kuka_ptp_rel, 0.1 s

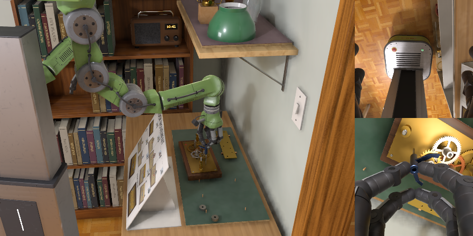R joints 65 2 32 64 139 121 30, 268 -597 142, 0 0 -100, 72 69 0, 6, tips 19 -10 146, 18 12 146, -18 7 144, -18 -4 144. L joints -33 9 30 79 107 163 -131, 457 -44 260, 0 0 -100, 0 -100 0, 126, tips 18 74 147, 18 -74 147, -18 -74 147, -18 74 147. Torso joints 845. Base. Camera -1007 -614 983, 86 10 -50, 11 -99 0

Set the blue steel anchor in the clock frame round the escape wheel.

R: PTP_REL {A1 0.05, A2 0.28, A3 -0.34, A4 -0.13, A5 0.10, A6 -0.23, A7 1.11}
R: GRIP(0.0)
